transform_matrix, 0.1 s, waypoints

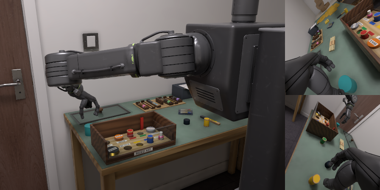R 376 -217 114, 0 -1 -100, 50 87 -1, 28, tips 12 19 104, 20 60 105, 5 60 105, -8 34 56, -18 33 49. L 566 291 90, -1 5 -100, -26 96 5, 53, tips 13 -6 104, 20 -72 105, 6 -72 105, -8 -33 56, -18 -33 49. Base. Camera -422 567 500, 84 -46 -31, -48 -88 0
right matrix: -0.867 0.498 -0.004 0.376 0.498 0.867 -0.007 -0.217 0.000 -0.008 -1.000 0.114; gripper: 0.028; thumb: 0.012 0.019 0.104; index: 0.020 0.060 0.105; middle: 0.005 0.060 0.105; ring: -0.008 0.034 0.056; little: -0.018 0.033 0.049
left matrix: -0.965 -0.262 -0.013 0.566 -0.262 0.964 0.049 0.291 -0.001 0.051 -0.999 0.090; gripper: 0.053; thumb: 0.013 -0.006 0.104; index: 0.020 -0.072 0.105; middle: 0.006 -0.072 0.105; ring: -0.008 -0.033 0.056; little: -0.018 -0.033 0.049
base: 0.000 0.000 0.000

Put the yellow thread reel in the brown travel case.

right matrix: -0.866 0.500 -0.004 0.378 0.500 0.866 -0.007 -0.216 -0.001 -0.008 -1.000 0.054; gripper: 0.035; thumb: 0.012 0.015 0.104; index: 0.020 0.063 0.105; middle: 0.005 0.063 0.105; little: -0.017 0.033 0.048
left matrix: -0.966 -0.258 -0.009 0.566 -0.258 0.965 0.041 0.291 -0.002 0.042 -0.999 0.090; ring: -0.008 -0.034 0.055
base: 0.000 0.000 -0.001
